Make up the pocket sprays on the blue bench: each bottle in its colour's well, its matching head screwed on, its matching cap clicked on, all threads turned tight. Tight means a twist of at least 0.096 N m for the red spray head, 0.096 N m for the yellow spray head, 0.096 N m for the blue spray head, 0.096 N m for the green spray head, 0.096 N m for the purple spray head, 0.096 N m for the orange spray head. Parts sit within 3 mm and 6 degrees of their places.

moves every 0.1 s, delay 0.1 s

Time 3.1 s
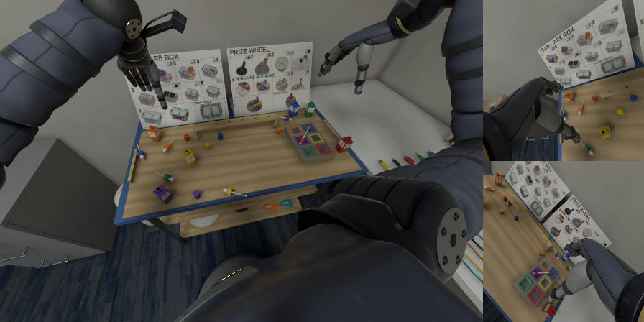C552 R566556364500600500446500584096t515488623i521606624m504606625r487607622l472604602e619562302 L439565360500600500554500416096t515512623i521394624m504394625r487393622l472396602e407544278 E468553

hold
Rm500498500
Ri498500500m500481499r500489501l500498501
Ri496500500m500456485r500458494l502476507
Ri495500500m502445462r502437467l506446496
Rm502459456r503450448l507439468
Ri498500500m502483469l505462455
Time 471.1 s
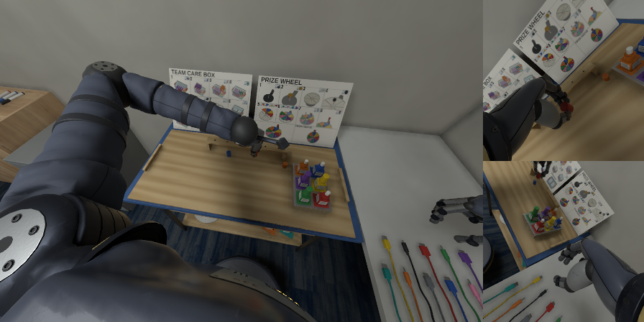C552 R622601279499600500462500592032t515523625i524571626m507570625r490541566l478539559e627557179 L515618351498600503466502406014t515467624i523438625m506439625r490457556l478458551e430548340 E523553

L549501470t502483494e560504504
L550500470
L550500470501500500500t502484495
L549501470501500501500e559505490
L549500471e558504486
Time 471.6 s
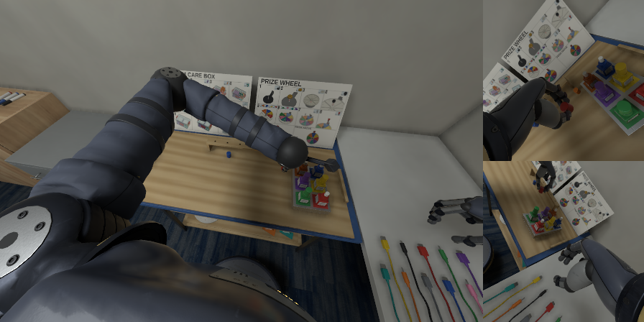C552 R622602279499600500462500592032t515523625i524571626m507570625r490541566l478539559e627557179 L542620335498600504467503406014t515467624i523438625m506439625r490457556l478458551e462552342 E523553

L549499471501500500500t502485495i499509497m500507497e556505481
L548500471e551507479
L546500472m500506497e545519477
L537502477501501500500e533532479
L527504484e523532482
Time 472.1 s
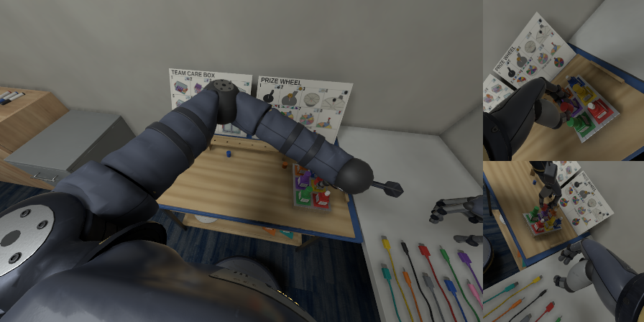C552 R622601279499600500462500592032t515523625i524571626m507570625r490541566l478539559e627557179 L567619320497600505467504406014t515468624i524439625m506439625r490457556l478458551e490556332 E523553

L514508492e511525489
L504510497500500499500e503517495
R500499500 L500507500e499513498
Le498511499
hold
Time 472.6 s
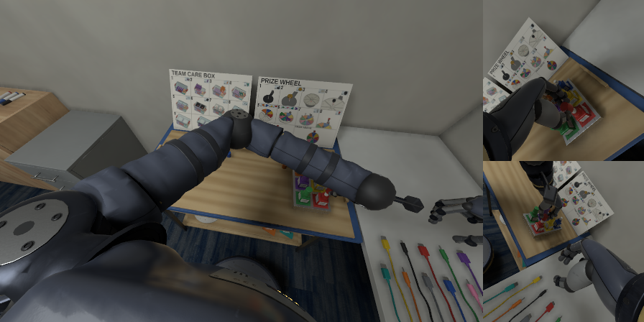C552 R622601279499600500462500592032t515523625i524571626m507570625r490541566l478539559e627557179 L575623316497600506466504406014t515468624i524439625m506439625r490457556l478458551e496568327 E523553

L499500500
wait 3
L500500500
hold
L499501499500500498500
L499502499500500496500
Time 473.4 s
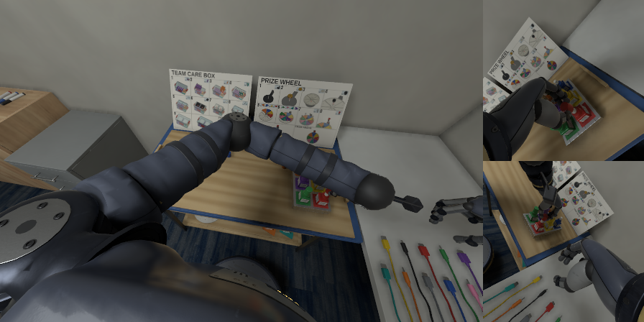C552 R622601279499600500462500592032t515523625i524571626m507570625r490541566l478539559e627557179 L575623316497600506466504406014t515468624i524439625m506439625r490457556l478458551e496570327 E523553

L498504499499500496500
L498505500499500497500e494513500
L499508500500500498500e496515498
L500511500e497514497
L500510500500502500500e497509499
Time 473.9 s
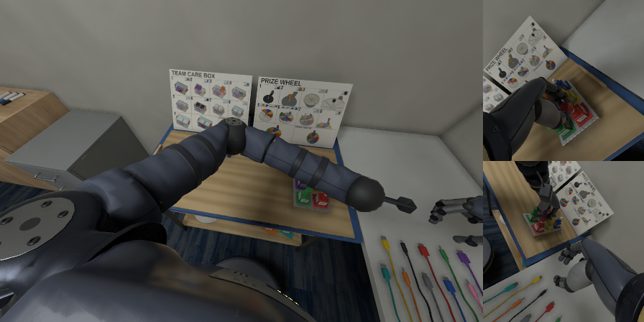C552 R622601279499600500462500592032t515523625i524571626m507570625r490541566l478539559e627557179 L575625315503600505466506406014t515468624i524439625m506439625r490457556l478458551e493574327 E523553

L499507500500505500500e495504502
L499505500500508500500e492505503
L499505500500509500500e490508503
L500507500500508500500e492510501
L500508500500506500500t501484495i498510497m500506498e493511500
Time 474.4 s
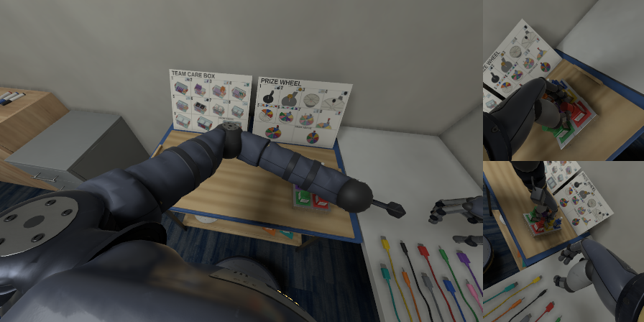C552 R622601279499600500462500592032t515523625i524571626m507570625r490541566l478539559e627557179 L575629315503600505457506410014t515468624i524439625m506439625r490457556l478458551e490578328 E523553

L500509500500504500500e494511499
L499509500t502482494i498511496m500507498e496511498
Le497508498
hold
L500503501t502482494m500508497e498505499
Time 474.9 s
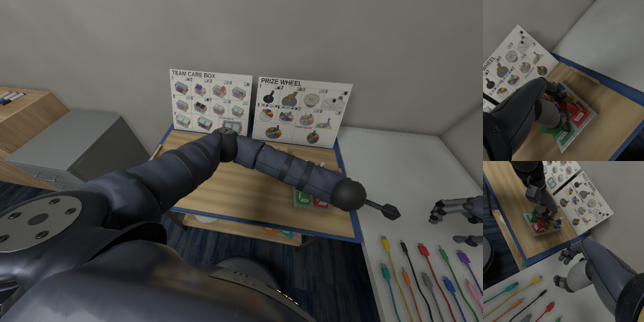C552 R622601279499600500462500592032t515523625i524571626m507570625r490541566l478539559e627557179 L575630316504600505452507413013t514467624i524439625m506439625r490457556l478458551e488582328 E523553

L499498500e499505499
L499496500e499503499
L500494500
L500494500
L500496500
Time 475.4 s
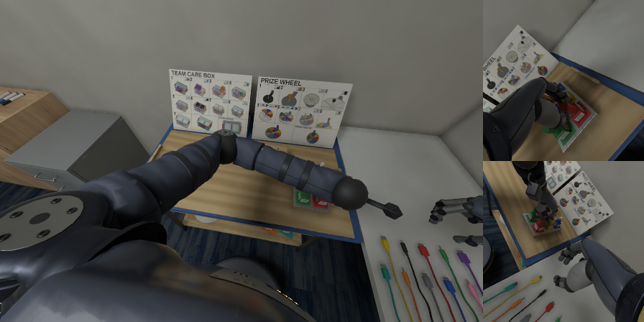C552 R622601279499600500462500592032t515523625i524571626m507570625r490541566l478539559e627557179 L575628315503600505452506413014t514467624i524439625m506439625r490457556l478458551e487583327 E523553

hold
hold
hold
Lt503483494m500507497
Rt500499500m500501500 L499501500
L500504500
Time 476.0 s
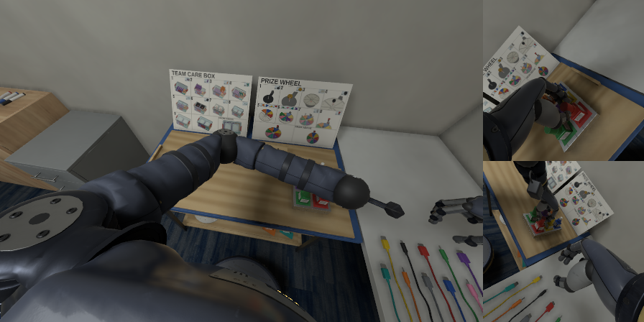C552 R622601279499600500462500592032t515523625i524571626m507570625r490541566l478539559e627557179 L575627315503600505452506413014t514468624i524439625m506438625r490457556l478458551e488583327 E523553

L500506500
L500504500
R496500505500503500500 L500502500t501491498i499505499m500504499
R488500513501507499500 Lt499500500i500501500m500501500
R479500523500511499500 Lt500502500i500499500m500499500
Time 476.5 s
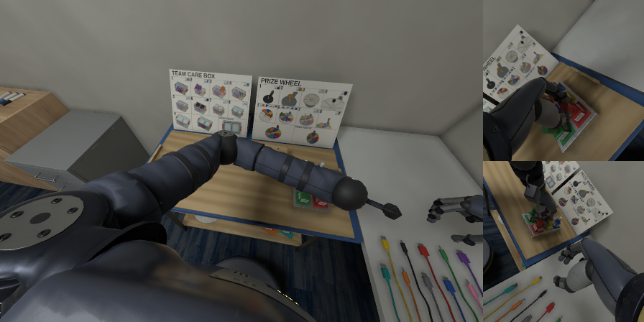C552 R621601280499600500465500594033t515522625i524571626m507571626r490541566l478539559e627557180 L575629315503600505452506413015t514468624i524439625m506438625r490457556l478458551e488584327 E523553

R472500531500514499500 Lt500502500i500497500m500497500
R467500537500517499500 L499494500t500503500i500496500m500496500
R464500541500520500500 L498483499
R462499543500521500500 L490477502500502500500t501502500i500498500m500498500r500501502l500501501
R462499543501521499500 L475479507500505500500i500498500r500502506l500500503
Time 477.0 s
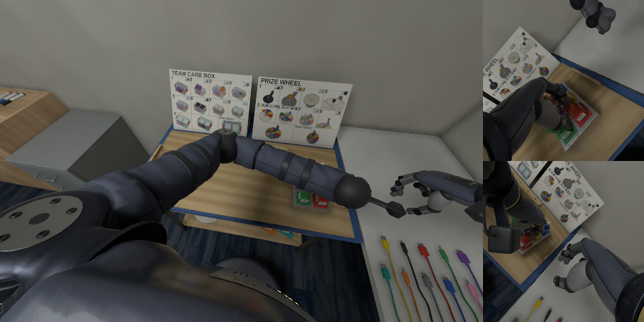C552 R605601298501600499493501600033t515522625i524571626m507571626r490541566l478539559e633550196 L574625315504600505451506413023t514472624i524435625m506434625r490457556l478458551e488583327 E523553

R461499544501521499500e502478574 L460485513500509501500t501501500m500499500r500501504l500501503e458490523
R460499544501522499500e494478579 L449489517499512501500r501503504l501502506e442490525
R461499544500522499500e485481581 L444493519499513501500r500502504e433491521
R462500543500521500500e477486580 L443494519499514501500r500501505l500500503e429491515
R462499543500521500500e469490576 L443494518499514501500l500500502e426488508
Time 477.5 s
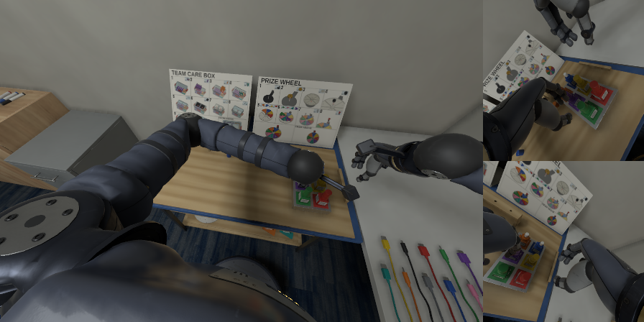C552 R585601321502600498531501595033t515522625i524571626m507571626r490541566l478539559e633539236 L551618322503600504436505424025t515473624i524433626m506433625r490461563l478461558e464578337 E523553

R462500542501521499500e462493572 L443494518499513501500e424485501
R462501542501521499500e457498566 L443494519499513501500
R463503541500520499500e453501559 L443494519499514501500l501500501
R465510538500517499500e453506550 L443494519499514501500
R469518534500513499500e456512541 L444494518499513501500
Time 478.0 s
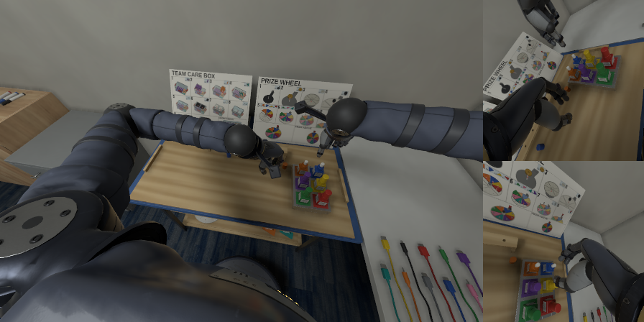C552 R565602344502600498564500577033t515522625i524571626m507571626r490541566l478539559e612537272 L520615332503600502418503442025t515473624i524433626m506433625r490460566l479461559e424570336 E523553

R475529529501509500500e462518532 L444494518499513502500
R480538524501505500500 L445494518499514502500
R483545520 L445494518500514501500
R485547518 L446494518500513501500
R488544515501500500500 L450495517499512501500
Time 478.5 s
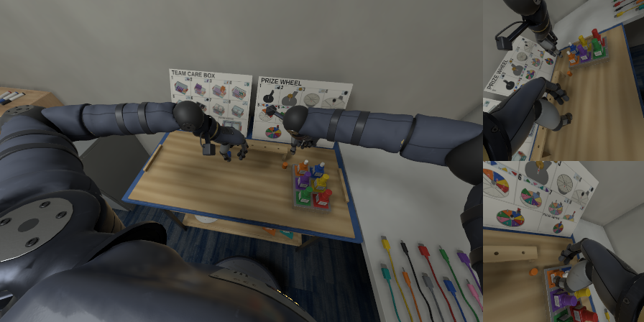C552 R553620358503600497573500568033t515522625i524571626m507571626r490541566l478539559e593547289 L490612342501600501407501464025t515473624i524433626m506433625r490460566l479461560e391560318 E523553

R492538511e482522508 L458495514499511501500
R496529506 L469497510499508501500
R499519502 L480498506500505501500
R501512500 L489499503500503501500
L496499501
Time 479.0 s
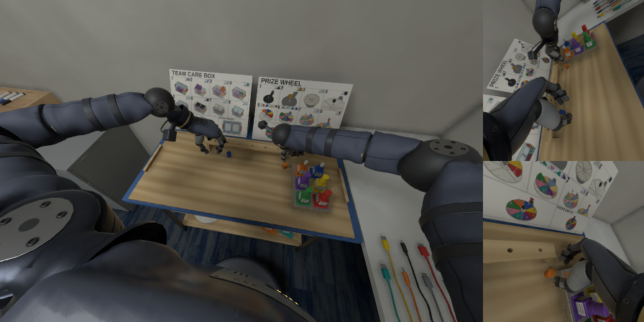C552 R550637362503600498573499568033t515522625i524571626m507571626r490541566l478539559e584559293 L473610348500600500403500478025t515473624i524433626m506433625r490460566l479461560e381556305 E523553

R500501499 L499500501
R500500499
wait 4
L500500499
R500500500
hold
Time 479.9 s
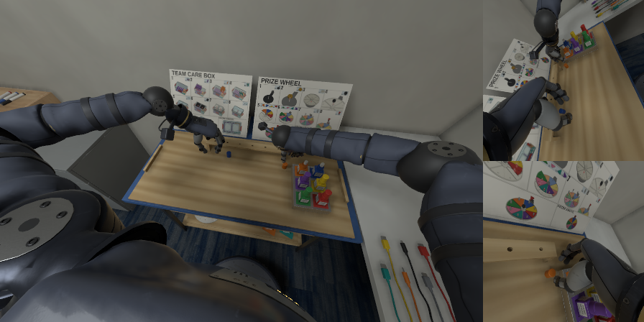C552 R550637362503600498573499568033t515522625i524571626m507571626r490541566l478539559e584560293 L472610348500600500402500478025t515473624i524433626m506433625r490460566l479461560e380555305 E523553

hold
R500510499
R499519498499500500500
R499524498 L501500500
R500523499
R500518500
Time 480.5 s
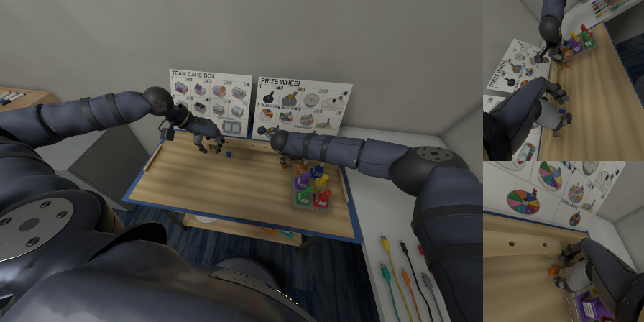C552 R549644361503600497573500568033t515522625i524571626m507571626r490541566l478539559e583564293 L472610348500600500402500478025t515473624i524433626m506433625r490460566l479461560e380555305 E523553

R500512500t500505500i500494500m500495500
R500506500500499501500t500506500i500493500m500489500
R501503499500498501500t500506500i500493500m500494500
Rt500505500i500498500m500494500
Rt500505500
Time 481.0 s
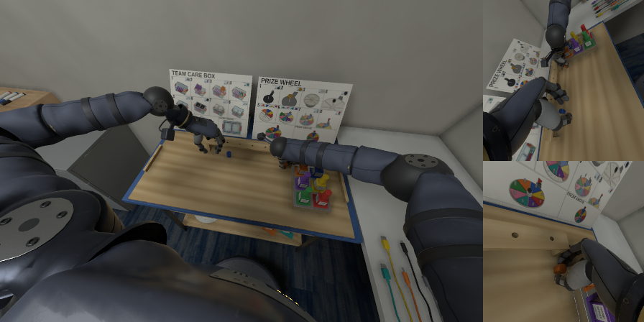C552 R549650361502600497572501569021t515528625i524564626m507563626r490541566l479539559e582568292 L472610348500600500402500478025t515473624i524433626m506433625r490460566l479461560e381555305 E523553

R500499500500501500500t500503499i500496499m500498499
Rt501510497i499492498m499495497r500500498l500500499
Rt501517494i499489497m499491496r500500497l501500497
Rt501517494i499491497
Rt501517494m500491496r500500497l501501497
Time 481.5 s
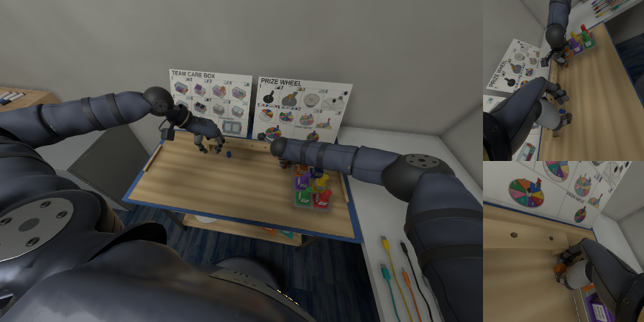C552 R550650361502600497572501569015t516531624i524561625m506561625r490541564l479539558e582568292 L472610348500600500402500478025t515473624i524433626m506433625r490460566l479461560e380555305 E523553

R499500500r500500497
Rt500510497i498494498m500494497l500500498e497497502 L499500500
Rr500500497l500500498
Rt500513496i499493498l500500498
Rt500514496i499493498r500501497l500501498
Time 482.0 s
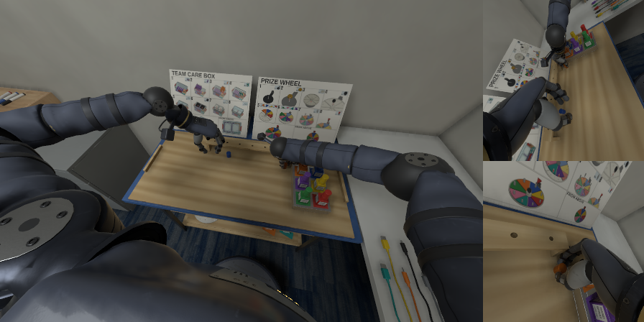C552 R549650361502600497572501569015t516531624i523561625m506561625r490540560l479540554e582567293 L472610348500600500402500478025t515473624i524433626m506433625r490460566l479461560e380555305 E523553

Rt501515496m499493498l500501498
Rt501517494i498492497m499492497
Rt501517494i498491497r499501499l500501499
Rt501516494r499501499l500501499
Rt500510497i499494498m500494498
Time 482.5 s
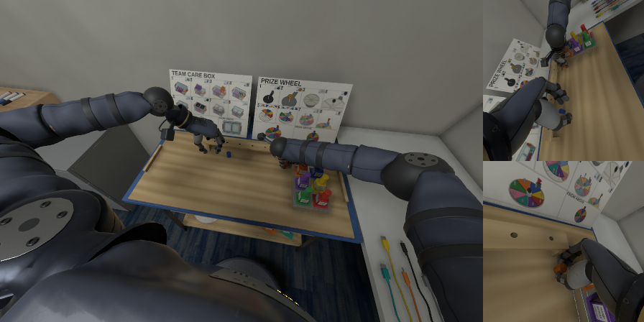C552 R549650361502600497572501569014t515532624i523561625m506561625r490541557l478541552e582567293 L472610348500600500402500478025t515473624i524433626m506433625r490460566l479461560e380555305 E523553

Rr500501499
Rt500511497
R500498500
R500490500
R501480499
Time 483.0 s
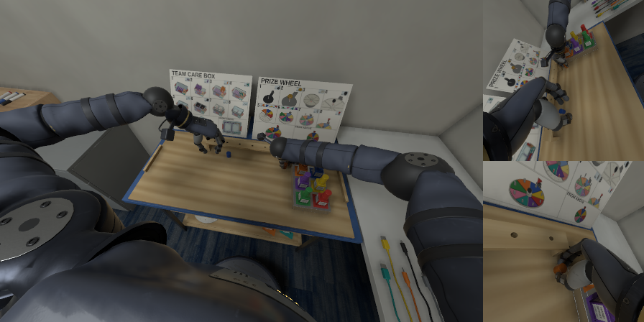C552 R549650361502600497572501569015t515531624i523561625m506561625r490543556l478542551e582567293 L472610348500600500402500478025t515473624i524433626m506433625r490460566l479461560e380555305 E523553

R505471497
R509465493500501500500
R517462487501502501500e525472491
R524462482502503501500
R526464480502503501500t500514496i499493498m500493497 L501500499
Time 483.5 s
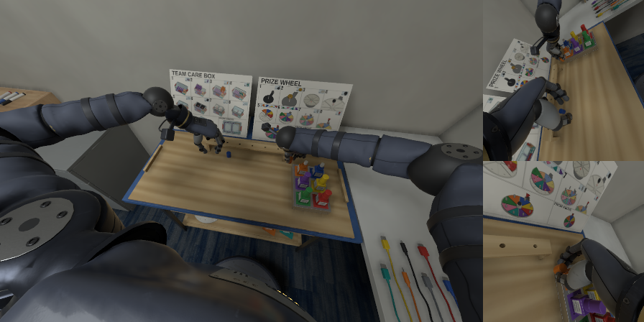C552 R553635358502600498573500568015t515531624i523561625m506561625r490543556l478542551e590558290 L472611348500600500402500478025t515473624i524433626m506433625r490460566l479461560e381555305 E523553

R524468481502502501500t500516495i499492498 L501500499
R518478486501502501500t500517494i499491497m500492496
R512489491501502501500t501516495
R506499496t501513496i499494498m500494497
R502505499t500510497i499495498m500495498
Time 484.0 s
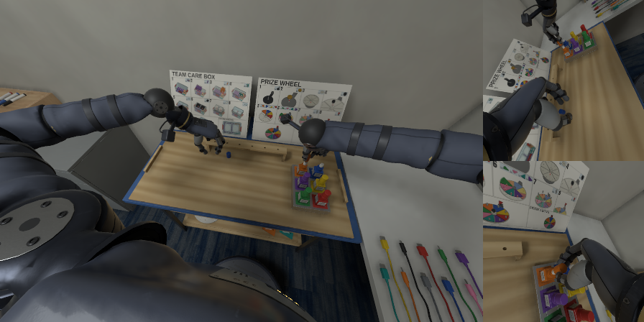C552 R564621350499600502576499565014t514532624i524560625m506561625r490543556l478542551e603549283 L472611348500600500402500478025t515473624i524433626m506433625r490460566l479461560e380556305 E523553

R500506500
R500503500
Rt501512497
Ri499494498m500494497
Rt501513496
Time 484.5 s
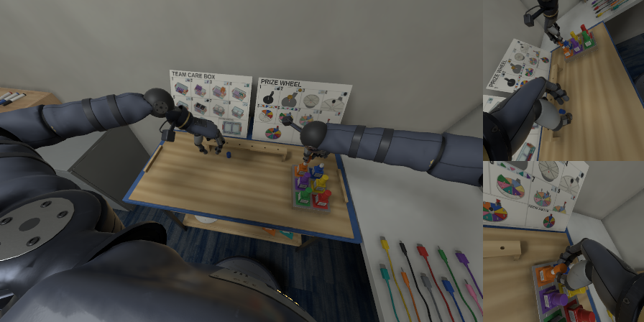C552 R564623350499600502576499565015t514531624i524560625m506561625r490543556l478542551e604550282 L472611348500600500402500478025t515473624i524433626m506433625r490460566l479461560e380556305 E523553

hold
hold
R499504500499500499500
R499509501498500499500
R499512501
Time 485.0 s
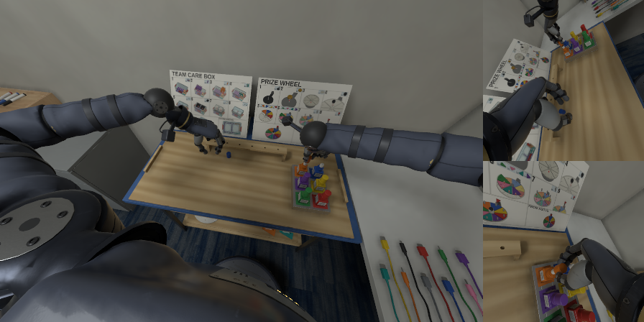C552 R564624350500600501576499565014t515531624i524560625m506561625r490543556l478542551e603551282 L472611348500600500402500478025t515473624i524433626m506433625r490460566l479461560e380556305 E523553

R500512500
R501510499500502500500
R501507499500505500500
R500506500500508500500
R499506500500509500500
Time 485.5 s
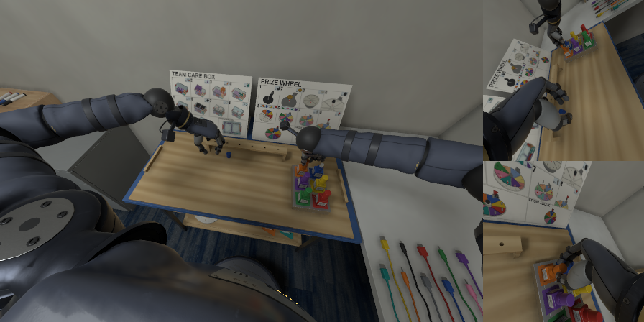C552 R564629350500600500579500562014t515531624i524560625m506561625r490543556l478542551e602554284 L472611348500600500402500478025t515473624i524433626m506433625r490460566l479461560e380556305 E523553

R500507500500508500500
R500508500500506500500t501513496i499493498m500493498
R500508499499504500500t502516495i498492497
R500509499499502500500t502518494i498491497m500492497
Rt503519494m500491496
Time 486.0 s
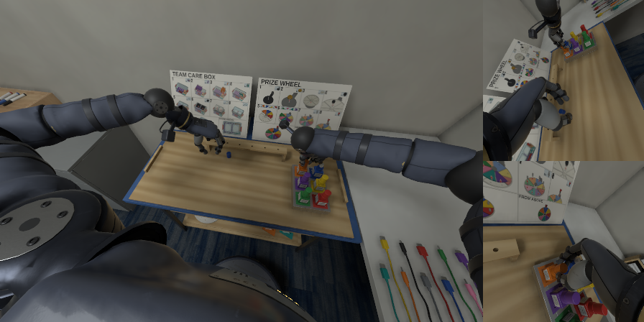C552 R564631351501600500586499552014t514532624i524560625m506561625r490543556l478542551e599557286 L472611348500600500402500478025t515473624i524433626m506433625r490460566l479461560e381556305 E523553

R500507499
R500502500m500491497 L500500501
R500498500e499495501
R500495500
R500493499
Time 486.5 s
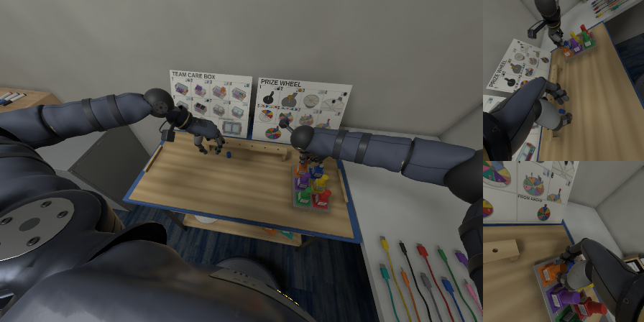C552 R564631350501600500586500551014t514532624i523560625m507561625r490543556l478542551e599556286 L472611348500600500402500478025t515473624i524433626m506433625r490460566l479461560e380556305 E523553

R501494499t502512496i499494498m500494497
R501496499m500494498
R500498500t502512497 L501500500
hold
hold
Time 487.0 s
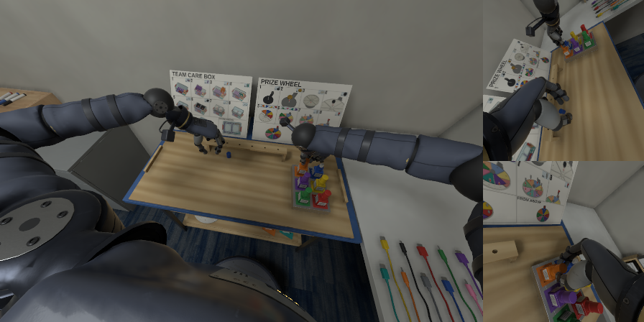C552 R564628350501600500586500551015t515531624i524560625m507561625r490543556l478542551e599554286 L472611348500600500402500478025t515473624i524433626m506433625r490460566l479461560e380556305 E523553

hold
R500502500 L502506504504504499500t500505500i499496500m500495500
R500505500 L505514510508509499500i499495500
R500506500t502511497m499495498 L508521516511513499500
R500504500t501508498i499496499m499496499 L509526520514516499500
